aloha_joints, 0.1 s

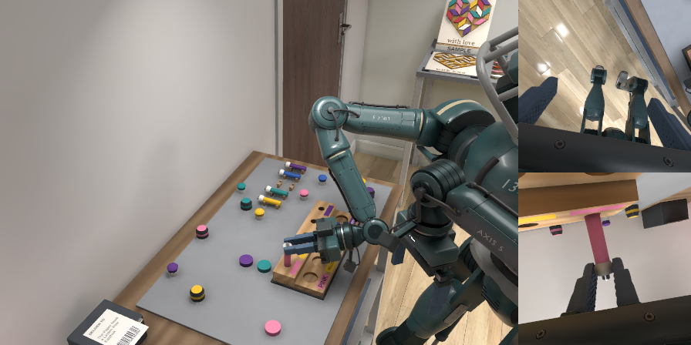R joints 101 22 -136 124 -163 105 139, 491 -177 109, 91 -33 -26, 34 94 -1, 21. L joints 117 43 -89 111 116 -101 71, 376 153 286, 0 0 -100, 0 -100 0, 110. Torso joints 384. Base. Camera 780 639 913, -22 -80 -56, -96 28 -3
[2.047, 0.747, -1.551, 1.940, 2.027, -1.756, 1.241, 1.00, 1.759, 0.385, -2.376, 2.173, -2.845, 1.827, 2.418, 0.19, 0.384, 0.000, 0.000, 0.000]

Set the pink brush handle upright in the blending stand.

[2.048, 0.746, -1.551, 1.940, 2.027, -1.757, 1.241, 1.00, 1.756, 0.383, -2.380, 2.171, -2.846, 1.825, 2.423, 0.00, 0.384, 0.000, 0.000, 0.000]
